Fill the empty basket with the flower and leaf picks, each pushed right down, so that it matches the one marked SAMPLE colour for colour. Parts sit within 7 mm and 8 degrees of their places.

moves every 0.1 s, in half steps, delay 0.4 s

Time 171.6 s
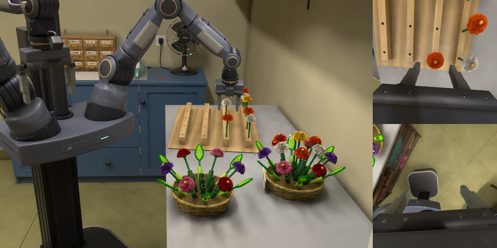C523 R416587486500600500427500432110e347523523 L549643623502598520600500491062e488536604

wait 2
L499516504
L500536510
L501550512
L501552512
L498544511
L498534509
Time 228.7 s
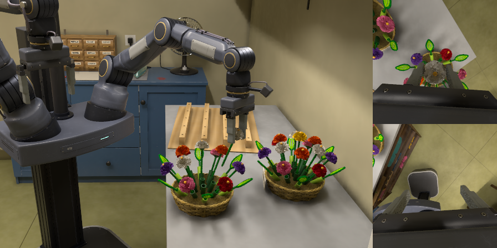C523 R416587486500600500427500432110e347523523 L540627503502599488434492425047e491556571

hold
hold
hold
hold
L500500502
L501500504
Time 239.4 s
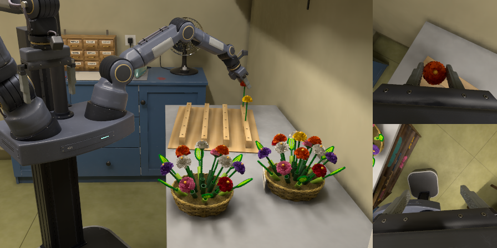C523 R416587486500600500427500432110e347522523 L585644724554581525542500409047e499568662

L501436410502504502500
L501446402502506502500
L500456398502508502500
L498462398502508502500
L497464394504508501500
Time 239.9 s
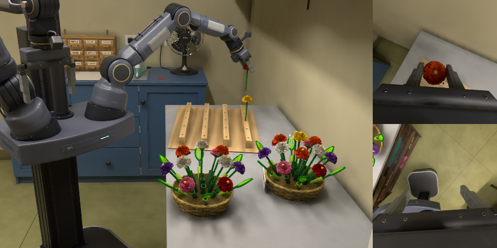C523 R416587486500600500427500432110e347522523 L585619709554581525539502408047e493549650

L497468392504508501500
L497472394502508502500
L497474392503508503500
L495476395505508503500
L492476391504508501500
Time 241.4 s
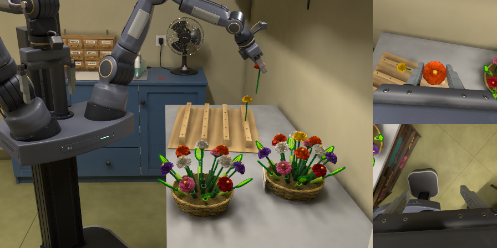C523 R416587486500600500427500432110e347522523 L582599622556580521518513403047e475527620

L471492398502508502500
L469492394502510502500
L465494397504508501500
L463494398504508501500
L464496399502508502500
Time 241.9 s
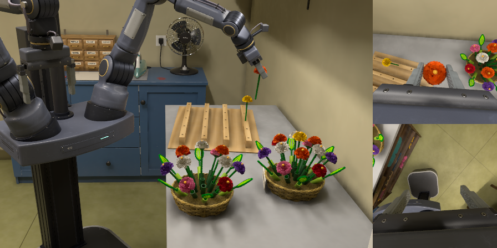C523 R416587486500600500427500432110e347522523 L575597593556581520510517402047e474526611

L462498402502508502500
L458498401504508501500
L455498399504510501500
L453500400504510501500
L452502402504508501500
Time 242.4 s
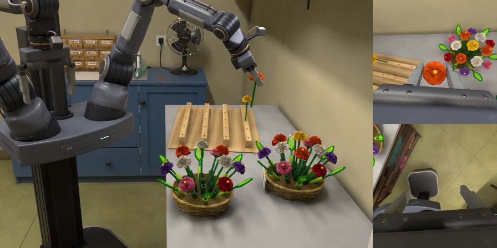C523 R416587486500600500427500432110e347522523 L566596565556581519503521402047e472527599

L450504402502508502500
L448506403503508503500
L446508405505508503500
L447508409504508501500
L445512410502508502500
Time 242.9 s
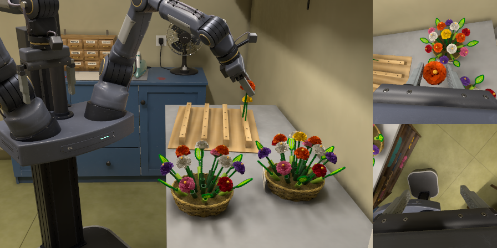C523 R416587486500600500427500432110e347522523 L554597537557581517494525403047e470531584

L443514408502508502500
L441518410504508501500
L442524412504508501500
L441532417502508502500
L445542426502508502500
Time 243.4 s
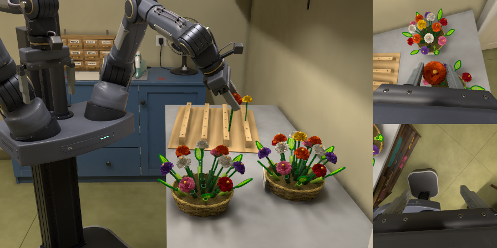C523 R416587486500600500427500432110e347522523 L540599514556581516487528405047e467537571

L452564449
L467584479500506500500
L483594508
L494590528500502500500
L499576531500502502500
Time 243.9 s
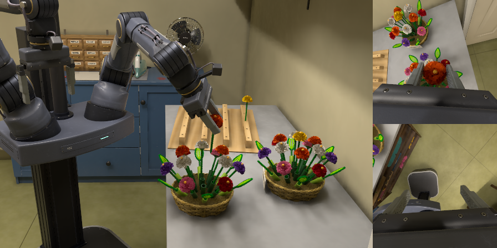C523 R416587485500600500427500432110e347522523 L525609491556581515480531407047e462550555

L499558525
L499528515500500500500
L499508506
hold
hold
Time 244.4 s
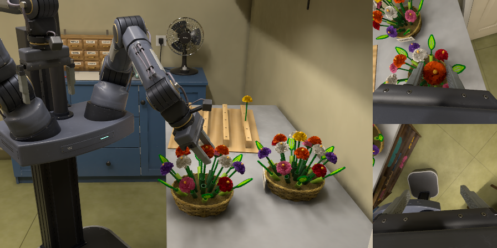C523 R416587486500600500427500432110e347522523 L522633494556581514478532408047e460553552

hold
hold
L499498504
hold
L501498504
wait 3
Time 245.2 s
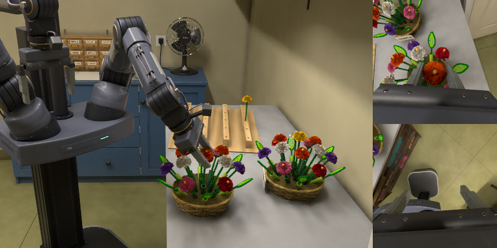C523 R416587485500600500427500432110e347522523 L522635495556581515478532408047e459554552

L502506508
L505512511
L503520514
L501528514
L499532515
L499532515
L499530515
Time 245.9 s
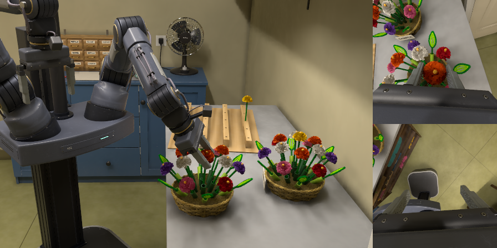C523 R416587485500600500427500432110e347522523 L522636496557581514478532408047e460554552

L499524513
L500512508
L499506506500500502500
hold
hold
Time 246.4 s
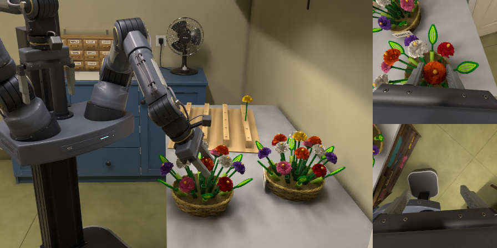C523 R416587485500600500427500432110e347522523 L522645499556581514478531408047e460555550

L499506504500500502515
hold
hold
hold
hold
hold
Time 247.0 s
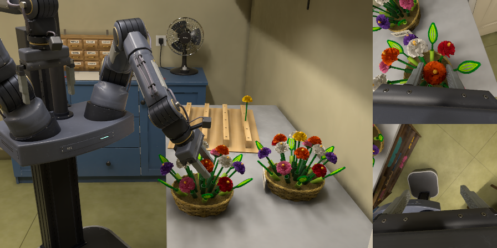C523 R416587485500600500427500432110e347522523 L522645499556581514478531408047e460555551

hold
hold
L487478499
L475458499
L466440512
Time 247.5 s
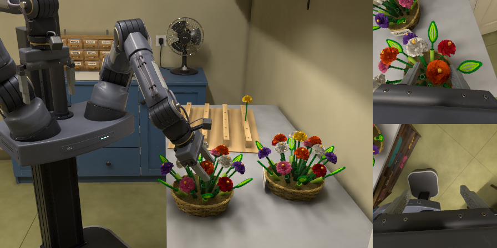C523 R416587486500600500427500432110e347522523 L522646500556582514478531408062e460556550

L468432532500498500500e486448540
L487442564498496500500
L510460592497494503500
L523474605497490505500
L527480607495488505500
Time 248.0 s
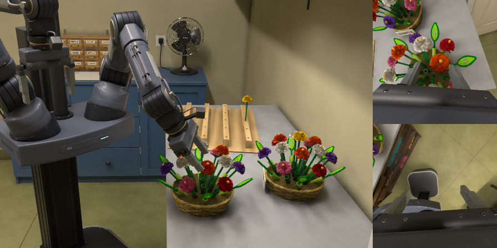C523 R416587485500600500427500432110e347522523 L517637501556582514477531408062e457550553

L529486606495486505500
L532488608493486506500
L533490605493486506500
L533492605493486506500
L533494605495486505500
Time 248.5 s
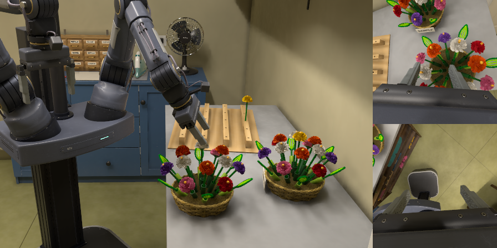C523 R416587485500600500427500432110e347523523 L521628526552584515484527405062e458534571

L536496607495486505500
L535496605493486508500
L535498603493486506500
L535498603493486506500
L535500605493486506500
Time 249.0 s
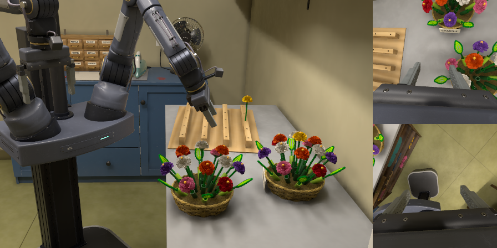C523 R416587486500600500427500432110e347523523 L530626554546587516495520402062e463526590

L538500606493486506500
L537500604495486505500
L536500599495486505500
L537502602493486506500
L536504601493486506500
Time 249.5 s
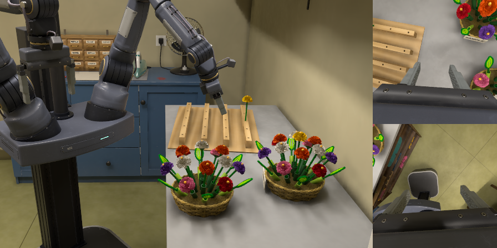C523 R416587486500600500427500432110e347523523 L541626585538591515508513401062e468524611

L537504604493486506500
L537504602493486506500
L539504602493486506500
L538506598495486505500
L538508600495486505500
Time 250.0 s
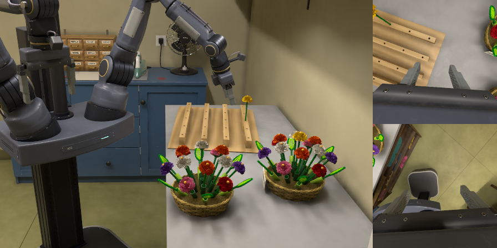C523 R416587486500600500427500432110e347523523 L551627612530594514520508402062e472525619

L536508599493488506500
L539510602493486504500
L538512600495488503500
L537514596495490503500
L538518598497490503500
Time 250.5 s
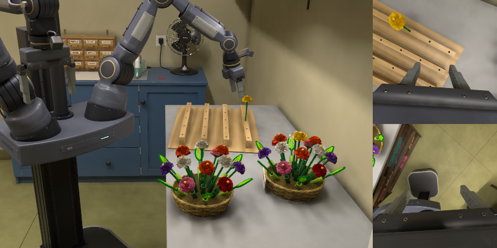C523 R416587486500600500427500432110e347523523 L562629640523597511533503406062e483531624

L536520590498494502500
L530524573498496500500
L521524549
L509514523
hold
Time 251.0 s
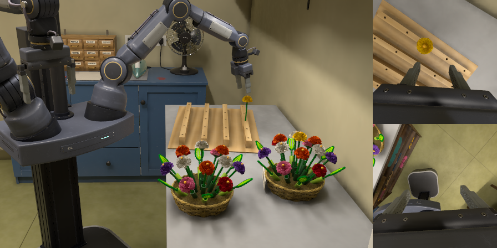C523 R416587486500600500427500432110e347523523 L573634666518598509541501409062e497545632

hold
hold
hold
hold
hold
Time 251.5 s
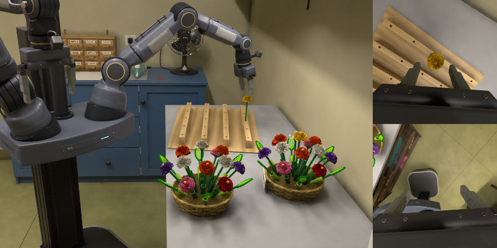C523 R416587486500600500427500432110e347523523 L576638673519598508542500409062e501550635

L495496497
hold
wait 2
L500518502
L504538501
L507550503
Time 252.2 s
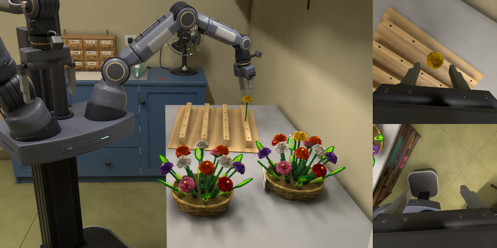C523 R416587486500600500427500432110e347523523 L576638672519598509542500409062e500550635

L509552504
L508546507
L505534505
L500518502
hold
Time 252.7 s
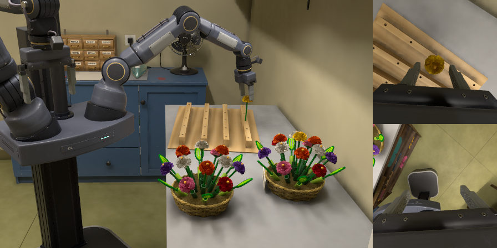C523 R416587486500600500427500432110e347523523 L578648673519598509542500409062e504556636

hold
L498496500500500500460
L498498500500500500460
L496498501500500500460
hold
L498496500500500500460
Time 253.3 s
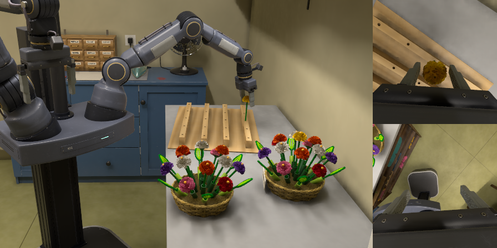C523 R416587486500600500427500432110e347523523 L579653673519598509542500409062e506559636

L498498500500500500490
L498498500502500500490
L496498499500500500490
hold
hold
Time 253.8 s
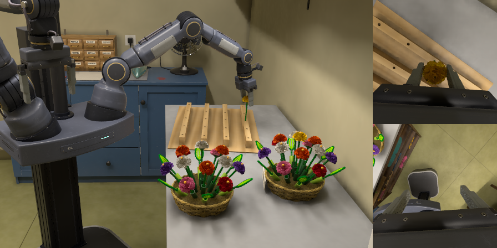C523 R416587486500600500427500432110e347523523 L579653673519598509542500409048e506559636

L498498500
hold
hold
L498476500
L498450498
L495426495
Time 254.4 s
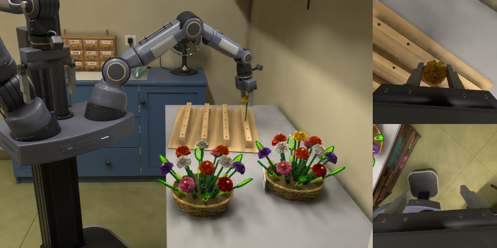C523 R416587486500600500427500432110e347523523 L579653673518598509542500409047e506559636

L490420484
L481426453
L469436425
L462448410
L461456408500498500500
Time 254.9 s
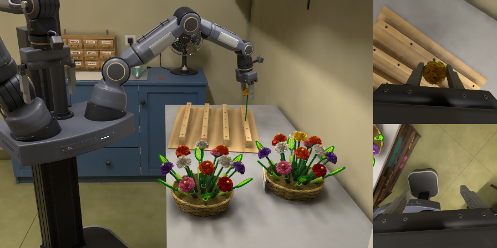C523 R416587486500600500427500432110e347523523 L578642673519598509542500409047e504555635

L463460406
L460462402500498500500
L461464404500496502500
L460466402
L460468402500498500500
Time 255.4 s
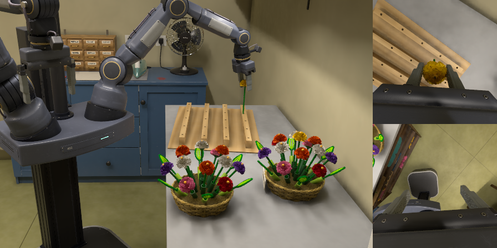C523 R416587486500600500427500432110e347523523 L570626649519598509543500410047e489537625

L460470402500498500500
L461470404
L461472404498498500500
L460474402498496500500
L460474400
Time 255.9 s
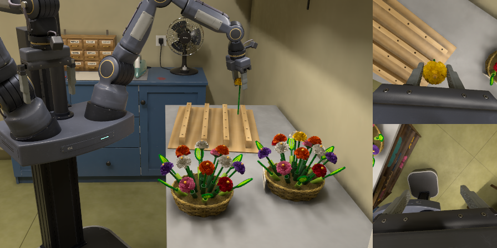C523 R416587486500600500427500432110e347523523 L559618622519598510545500411047e477528620

L462474402500498500500
L461476404
L460478402500498500500
L460478400
L462480402500498500500
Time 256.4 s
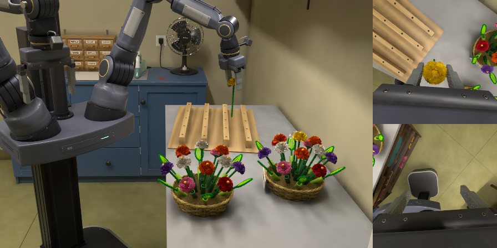C523 R416587486500600500427500432110e347523523 L549611595519598510547500412047e471525617

L462480402
L460482402498498500500
L460484400498496502500
L460486400
L460488400500498500500
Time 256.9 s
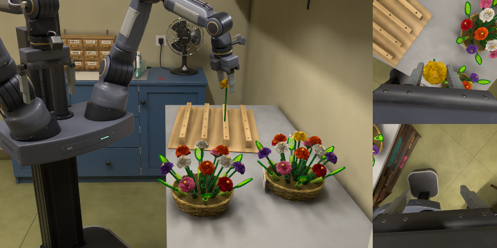C523 R416587486500600500427500432110e347523523 L539605568519598511549500413047e469524608

L460492402
L460496400500498498500
L462502402
L463512406500498500500
L468540421
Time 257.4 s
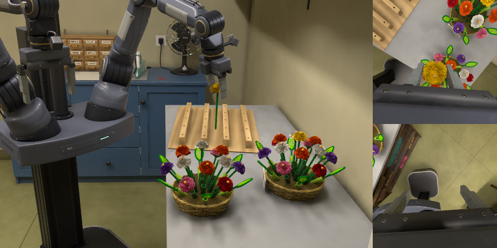C523 R416587486500600500427500432110e347523523 L530602543517598511551500414047e469527596

L475566442498498500500
L488586472
L497592495
L499580504
L499560504
